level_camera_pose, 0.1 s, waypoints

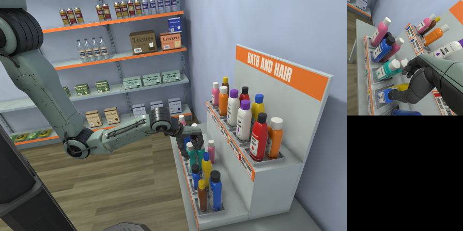R 17 550 617, 16 98 -11, 64 -1 77, 55, tips 19 19 149, 31 93 150, 8 93 150, -13 48 79. Base. Camera 748, -6 50 86, 99 12 0
R504638404516598489564499577055t500500500i500500500m500500500r500500500 B500500500

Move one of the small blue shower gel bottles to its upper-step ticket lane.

R504640401526596492532499595055r500500499
